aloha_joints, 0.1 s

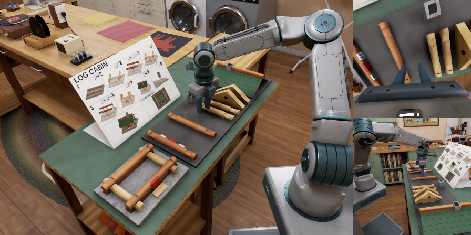R joints -75 -47 -98 108 -50 71 46, 360 -351 88, 1 0 -100, -79 -61 0, 33. Torso joints 453. Camera 457 456 721, 1 -77 -64, -100 4 -6
[-1.313, -0.825, -1.715, 1.888, -0.872, 1.248, 0.804, 0.30, 0.453]

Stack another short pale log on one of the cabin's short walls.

[-1.207, -0.889, -1.673, 1.881, -0.928, 1.294, 0.571, 0.30, 0.454]
